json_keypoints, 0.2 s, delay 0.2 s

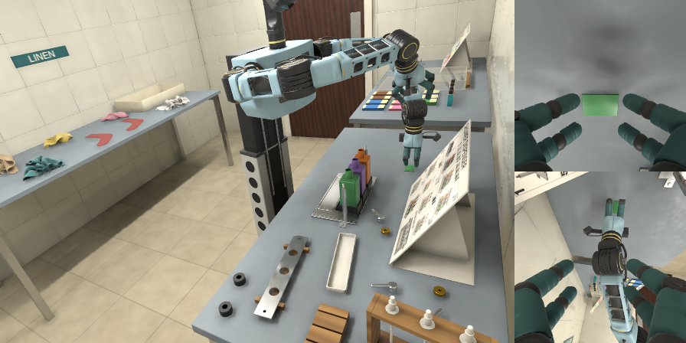R 500 132 340, -5 61 -79, -95 -27 -16, 59, tips 19 -38 131, 19 38 131, -19 38 131, -19 -37 131. L 462 241 26, 0 0 -100, 30 -95 0, 42, tips 19 30 116, 19 -28 115, -19 -28 115, -19 28 115. Base. Camera 911 -934 686, -68 57 -46, 70 69 -17
{"right": {"points": [505.1, 58.2, 434.9, 537.2, 142.6, 346.5, 461.9, 121.1, 334.2], "thumb": [18.6, -37.8, 131.0], "index": [18.6, 37.8, 131.4], "middle": [-18.6, 37.5, 131.4], "ring": [-18.6, -37.5, 131.2]}, "left": {"points": [461.7, 240.2, 146.2, 470.7, 211.1, 26.1, 452.3, 270.2, 26.4], "thumb": [18.6, 30.2, 115.7], "index": [18.6, -27.9, 115.0], "middle": [-18.6, -28.2, 115.2], "ring": [-18.6, 27.9, 115.0]}, "base": [0.0, 0.0, 0.000]}

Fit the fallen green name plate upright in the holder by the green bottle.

{"right": {"points": [504.9, 58.2, 435.0, 537.4, 142.6, 346.6, 461.4, 120.9, 334.2], "thumb": [18.6, -38.0, 131.0], "index": [18.6, 38.4, 131.6], "middle": [-18.6, 37.9, 131.4], "ring": [-18.6, -37.8, 131.2]}, "left": {"points": [426.3, 229.6, 147.8, 435.2, 201.7, 27.9, 417.9, 257.0, 27.8], "thumb": [18.6, 28.3, 114.1], "index": [18.6, -25.1, 112.9], "middle": [-18.6, -25.4, 113.2], "ring": [-18.6, 25.1, 112.9]}, "base": [0.0, -0.1, 0.000]}
